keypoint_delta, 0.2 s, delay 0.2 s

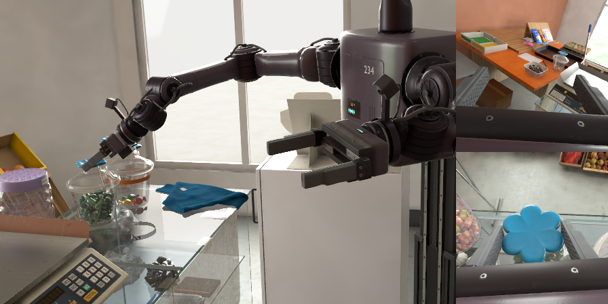R -383 466 1686, -80 59 14, 17 0 99, 73. L 74 262 890, -95 7 -31, -32 -13 94, 110. Base. Camera 638, -2 26 96, 100 6 0

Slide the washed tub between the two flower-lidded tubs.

R500500490501500508498500492 L500500500500500500500500500 B500500500
